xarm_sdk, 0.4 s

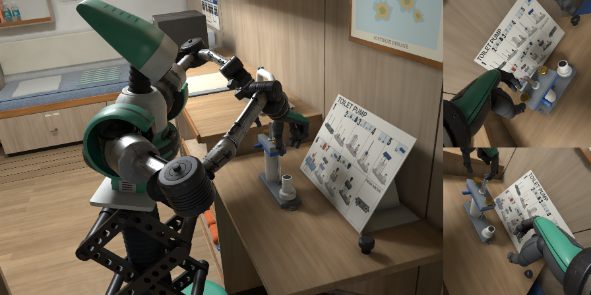R 471 -72 1042, 0 -1 -100, 62 78 -1, 44, tips 15 17 124, 24 76 125, 6 77 125, -10 40 66, -22 39 59. L 410 182 1012, 1 0 -100, -99 12 -1, 34, tips 14 -22 124, 25 -71 125, 7 -71 125, -10 -41 59, -22 -41 53. Base. Camera 434 -1133 1550, -13 90 -42, 99 9 -10
right.set_servo_cartesian([471.1, -72.2, 1041.7, -179.7, 0.2, 141.7])
right.set_gripper_position(391)
right.move_thumb(15.1, 17.3, 124.4)
right.move_index(23.7, 76.3, 125.3)
right.move_middle(5.8, 76.7, 125.3)
right.move_ring(-9.9, 40.3, 66.0)
right.move_little(-21.7, 39.0, 59.4)
left.set_servo_cartesian([410.2, 182.0, 1011.8, -179.3, 0.4, -96.8])
left.set_gripper_position(301)
left.move_thumb(14.5, -22.0, 124.0)
left.move_index(24.6, -70.8, 124.7)
left.move_middle(7.0, -71.3, 125.4)
left.move_ring(-9.8, -40.9, 58.9)
left.move_little(-21.8, -41.0, 52.8)
base.move(0.0, 0.0, 0.0)

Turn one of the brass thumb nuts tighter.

right.set_servo_cartesian([458.6, 29.6, 1041.0, -179.6, 0.3, 147.9])
right.set_gripper_position(322)
right.move_thumb(15.0, 23.7, 123.4)
right.move_index(23.7, 71.8, 124.3)
right.move_middle(6.0, 70.6, 124.3)
right.move_ring(-9.9, 40.4, 65.5)
right.move_little(-20.7, 39.0, 58.4)
left.set_servo_cartesian([443.9, 231.9, 1061.4, -179.7, 0.3, -100.4])
left.set_gripper_position(307)
left.move_thumb(15.4, -22.4, 124.4)
left.move_index(23.6, -71.9, 125.6)
left.move_middle(6.3, -71.6, 125.6)
left.move_ring(-9.8, -40.1, 64.1)
left.move_little(-21.5, -39.0, 58.8)
base.move(0.0, -0.1, 0.0)
